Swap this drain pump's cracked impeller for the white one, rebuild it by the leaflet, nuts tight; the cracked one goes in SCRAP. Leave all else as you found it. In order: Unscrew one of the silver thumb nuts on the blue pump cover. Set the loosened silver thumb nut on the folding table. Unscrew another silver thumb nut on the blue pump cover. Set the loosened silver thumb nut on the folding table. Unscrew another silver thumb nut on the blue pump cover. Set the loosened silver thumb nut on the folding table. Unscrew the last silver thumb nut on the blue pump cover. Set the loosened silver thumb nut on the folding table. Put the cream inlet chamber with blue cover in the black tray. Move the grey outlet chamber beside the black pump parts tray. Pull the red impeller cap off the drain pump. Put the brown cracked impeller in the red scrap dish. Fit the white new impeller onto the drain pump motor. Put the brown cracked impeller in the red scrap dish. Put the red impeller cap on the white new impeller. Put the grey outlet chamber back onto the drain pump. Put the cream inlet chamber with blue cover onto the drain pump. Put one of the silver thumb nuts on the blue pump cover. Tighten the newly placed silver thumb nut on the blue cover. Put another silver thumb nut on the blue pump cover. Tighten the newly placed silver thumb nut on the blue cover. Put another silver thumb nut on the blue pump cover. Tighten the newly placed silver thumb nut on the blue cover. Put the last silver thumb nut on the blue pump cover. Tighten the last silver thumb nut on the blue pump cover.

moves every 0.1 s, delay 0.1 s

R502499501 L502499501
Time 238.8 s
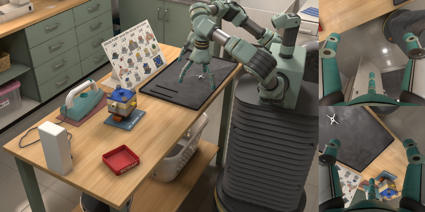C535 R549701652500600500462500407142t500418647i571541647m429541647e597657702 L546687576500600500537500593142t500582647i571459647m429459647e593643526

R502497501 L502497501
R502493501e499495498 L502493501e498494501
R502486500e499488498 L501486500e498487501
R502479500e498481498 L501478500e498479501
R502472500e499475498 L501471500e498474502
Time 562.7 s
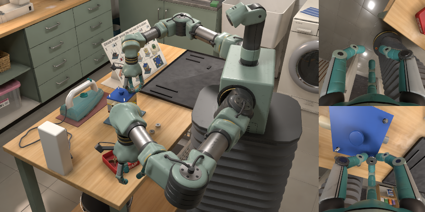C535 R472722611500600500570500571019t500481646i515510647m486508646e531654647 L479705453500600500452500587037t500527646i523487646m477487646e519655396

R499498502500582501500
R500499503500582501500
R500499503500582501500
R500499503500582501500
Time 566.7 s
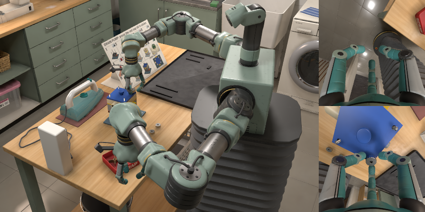C535 R471722611499600501529500596034t500476646i522513646m479512646e531652647 L479705453500600500452500587037t500527646i523487646m477487646e519655396

R501499500500418500500
R501499500500418500500
R502499500501418500500
R502499501501420500500t500503500i497498500m503498500
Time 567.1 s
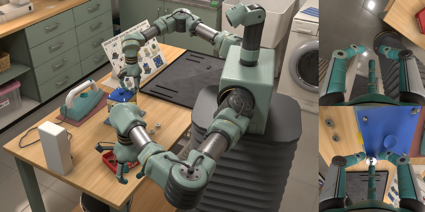C535 R471722611499600500446500584034t500476646i522513646m479512646e531649646 L479705453500600500452500587037t500527646i523487646m477487646e519655396

R502498501501430500500t500504500i496498500m504498500
R501499500500443499500i497497500m504498500
R501499500500464499500t500504500i496497500m504498500
R501499501t500504500m504498500
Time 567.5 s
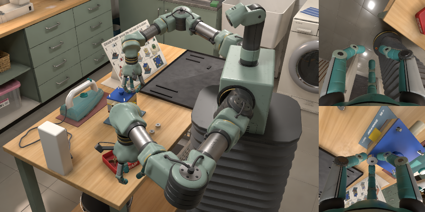C535 R471722611500600500404499527026t500479646i518511646m482510647e531646645 L479705453500600500452500587037t500527646i523487646m477487646e519655396

Rt500499500i496498500m504498500
Ri501500500m504497500
Rt500504499i496497498m504498498
Rt500510497i490494495m510495495
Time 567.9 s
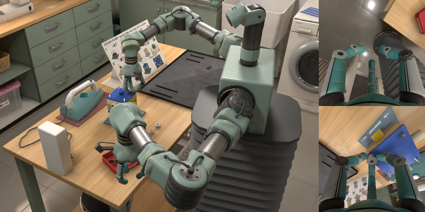C535 R471722611500600500401500516023t500479646i517510647m485508647e531646645 L479705453500600500452500587037t500527646i523487646m477487646e519655396

Rt500511496i487492494m511494493
hold
R501499500500502500500
R501499500500512500500
R501499500500525501500m510494495
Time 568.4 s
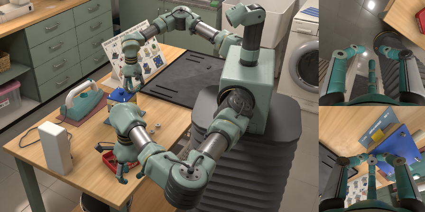C535 R471722611500600500402500517020t500482646i516510646m486508646e531646645 L479705453500600500452500587037t500527646i523487646m477487646e519655396

R502499501500545501500e500508502
R502499501500562501500
R501499501499573500500
R501499500499579500500
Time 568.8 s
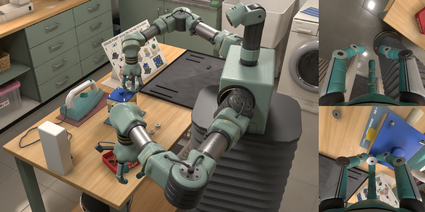C535 R471722611500600500420499560020t500482646i516510647m486508646e531647646 L479705453500600500452500587037t500527646i523487646m477487646e519655396

R501499501500581501500t500510496i487492493m511493494
R501499501500582501500t500512495i485492492m513493493
R500499501500582501500t500513494i484491491m515492492
R500499501500582501500
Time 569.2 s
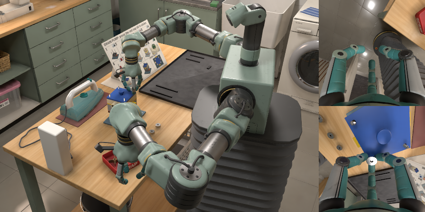C535 R471722611500600500492500600019t500481646i515510646m486508646e531650646 L479705453500600500452500587037t500527646i523487646m477487646e519655396

R500499501500582501500
R500499502500582501500
R500499502499582501500
R500499502499582501500e499517501
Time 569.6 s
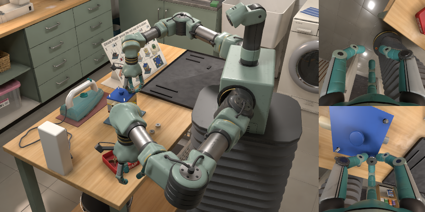C535 R471722610500600500570500571019t500482646i515510646m485508646e531653647 L479705453500600500452500587037t500527646i523487646m477487646e519655396

R500499502499582500500
R500499503500582500500i486489491m516492491
R500499503500582500500
R501499503500582500500
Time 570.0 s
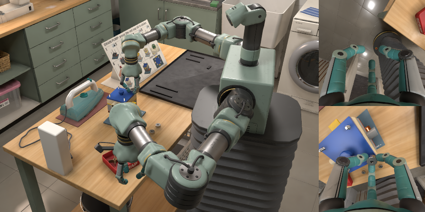C535 R471722610500600500600500493019t500482646i515511646m485508646e531658647 L479705453500600500452500587037t500527646i523487646m477487646e519655396

R501499503500582501500
R501499503500582501500
R502499503500582500500
R502499503500582500500
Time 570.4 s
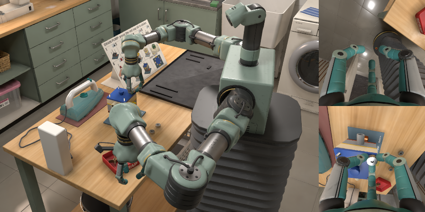C535 R471722610499600500559500420019t500482646i515511646m486509646e532663648 L479705453500600500452500587037t500527646i523487646m477487646e519655396

R502499503500582500500
R502499502500582500500
R502499502500582500500
R502499502499580500500
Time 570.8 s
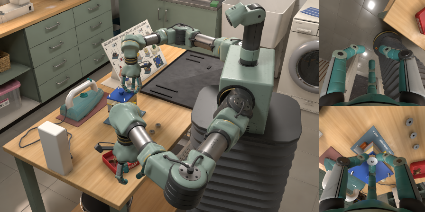C535 R471722611499600500477500403019t500483646i516511646m486509646e532667647 L478705453500600500452500587037t500527646i523487646m477487646e519655396

R502499502499570500500
R502499501500557500500t500509496i488492494m511493494e499517496
R502498501500537500500t500503498i496497498m504498498
Rt500499500i500501500m499500500
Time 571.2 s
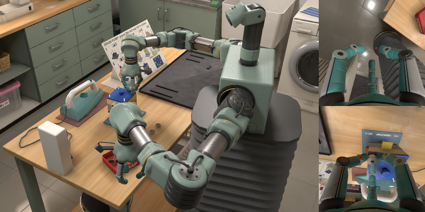C535 R471722611500600500418500442019t500482646i516511646m487509646e532672647 L479705453500600500452500588037t500527646i523487646m477487646e519655396

Rt500498500i501501500m498501500
R502499500500501500500t500497500i502502500m497501500
R502499500500489500500t500496500i502502500m496501500
R502499500500474500500t500498500m497501500
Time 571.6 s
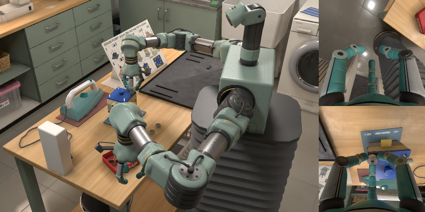C535 R471722611500600500413500451025t500479646i519512647m484511646e531674646 L479705453500600500452500587037t500527646i523487646m477487646e519655396

R501499501500454500500t500498500i501500500m497502500
R502499501500438500500m498501500
R501499501500427500500m498501500
R502499501500422500500
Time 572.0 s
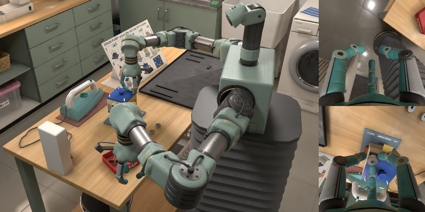C535 R471722611500600500444500417030t500477646i520513647m481512646e531671647 L479705453500600500452500587037t500527646i523487646m477487646e519655396

R501498501500419500500i501500500
R501498501500419500500
R501499500501418500500m499501501
R501499500501418500500t500499501
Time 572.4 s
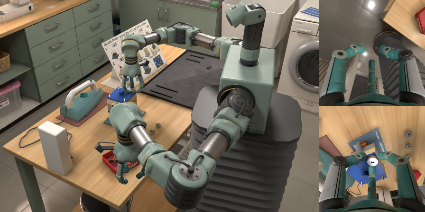C535 R471722611500600500525500403031t500477646i521513647m480512646e532666648 L479705453500600500452500587037t500527646i523487646m477487646e519655396

R502499500500418500500
R502499501500418500500
R502499501500418500500
R502499501500419500500m499500500
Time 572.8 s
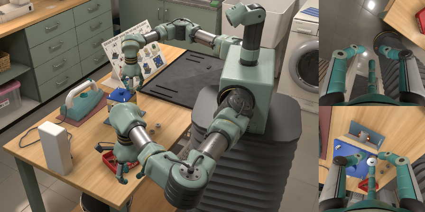C535 R471722611500600500590500457032t500476647i521513647m480512647e531660647 L479705453500600500452500587037t500527646i523487646m477487646e519655396

R502499501500419500500
R501499500500419500500
R501499501500418500500
R501499501500418500500
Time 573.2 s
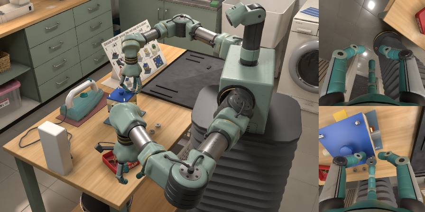C535 R471722611500600500592500540032t500476647i521513647m479512647e531656647 L479705453500600500452500587037t500527646i523487646m477487646e519655396

R501499501500418500500
R502499501500418500500
R502499500500418500500
R502499501501418500500
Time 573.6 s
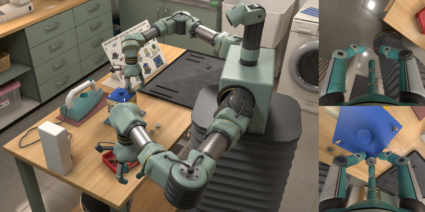C535 R471722611500600500529500596032t500476647i521513647m479512647e531652647 L479705453500600500452500587037t500527646i523487646m477487646e519655396

R502499500501418500500
R501499501501418500500t500500499
R501499500500418500500
R501499501500420500500t500505500i496497500m504498500
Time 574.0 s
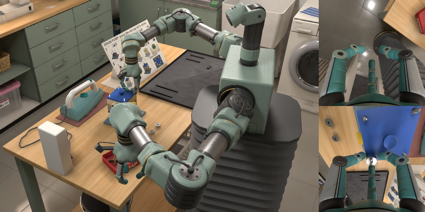C535 R471722611499600501446499584032t500476646i521513647m479512647e531649646 L479705453500600500452500587037t500527646i523487646m477487646e519655396

R502499501500430500500t500504500m505497500
R501499500500443500500t500504500i497496500
R502499500500464500500t500501500i498498500m505497500
Ri500499500m505497500
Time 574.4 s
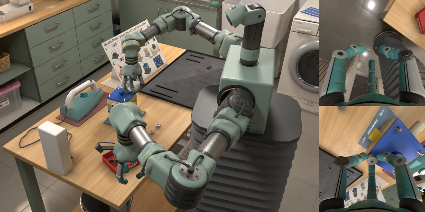C535 R471722611499600500404499527024t500479647i517510647m483510647e531646645 L479705453500600500452500587037t500527646i523487646m477487646e519655396

Ri499498499m502500499
Rt500506497i492495496m508497495
Rt500511495i486491493m514493492
Rt500511495i485491492m515493492
Rt500508497i488492494m510495495
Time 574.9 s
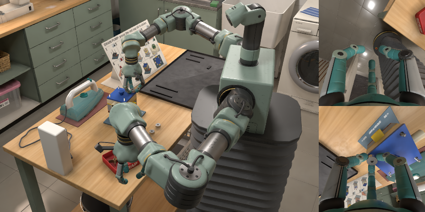C535 R471722611499600500401499516020t500481646i516510646m485508646e531646645 L479705453500600500452500587037t500527646i523487646m477487646e519655396

hold
R501498501500502500500t500510496i487491493m512494494
R501498501500512500500t500511495i484490491m514493493
R501498500500525500500t500512495
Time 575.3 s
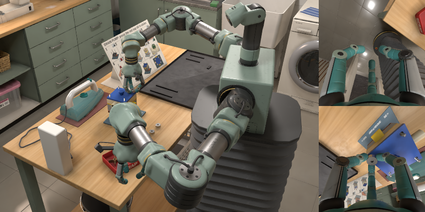C535 R471722611499600500401499517020t500481646i516510646m486507646e531646645 L479705453500600500452500587037t500527646i523487646m477487646e519655396

R501498500500545500500e498509500
R501498500500562500500m514493493
R501499501500574500500
R501498501500579500500i484489491
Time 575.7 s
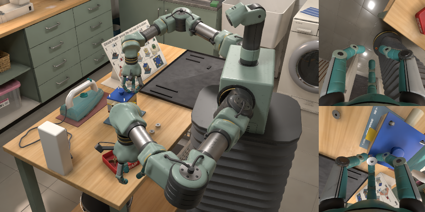C535 R471722611500600500420500560019t500481646i515510646m485507646e531648646 L479705453500600500452500587037t500527646i523487646m477487646e519655396

R501498501500581501500t500514493i482488489m516492491
R501499501500581501500t500516492i480487487m518491489
R501499501500582501500t500518491i479486486m521490487
R500498501500582501500
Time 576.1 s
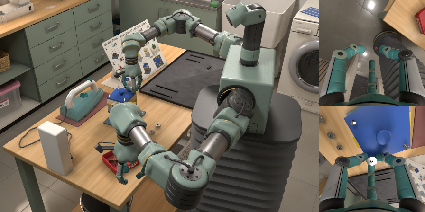C535 R471722611500600500492500600019t500481646i515510646m485507646e531651646 L479705453500600500452500587037t500527646i523487646m477487646e519655396

R500498501500582501500
R500498502500582501500
R500498502500582501500
R500498502500582501500
